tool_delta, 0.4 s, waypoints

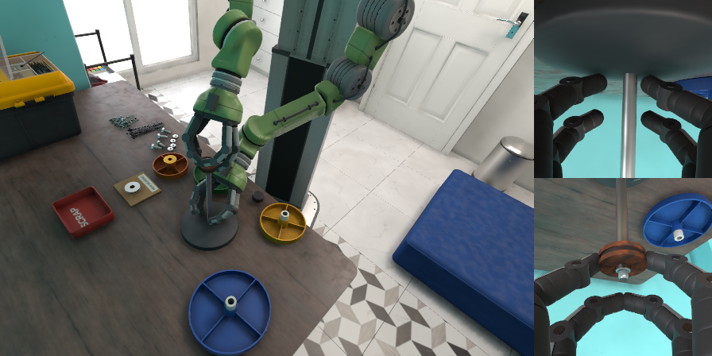R -77 400 439, -18 81 -56, 95 -1 -31, 29, tips 18 -22 146, 18 23 146, -18 5 138, -18 -4 138. L -80 586 449, -42 54 -73, 87 1 -49, 27, tips 18 22 145, 18 -21 145, -18 -25 146, -18 25 146. Base. Camera 632, 9 69 71, 99 -12 0

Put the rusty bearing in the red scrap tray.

R496497497519501526485t500546468i500441449m500463468r500537469 L512504505500501500508t501504502i500496501m500500500r500500500 B500500500
